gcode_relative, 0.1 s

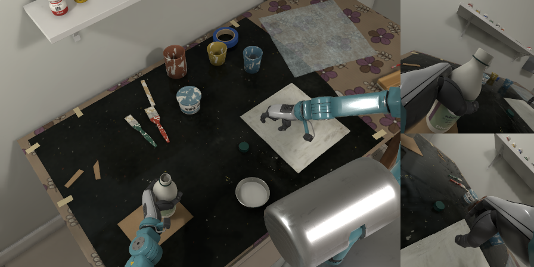R 568 -345 90, 26 1 -96, 85 46 24, 31, tips 15 15 124, 15 79 126, 6 43 74. L 562 78 135, 16 -91 -37, -99 -13 -11, 36, tips 14 -17 122, 21 -71 122, 3 -66 127. Camera 9 305 1222, 49 -31 -81, -60 -80 -6

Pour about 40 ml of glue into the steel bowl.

T1 G91 G1 X0.0 Y0.0 Z0.0 A0.0 B0.0 C0.0 S30.9
T2 G91 G1 X0.5 Y9.7 Z-6.5 A-1.3 B1.2 C0.0 S21.6
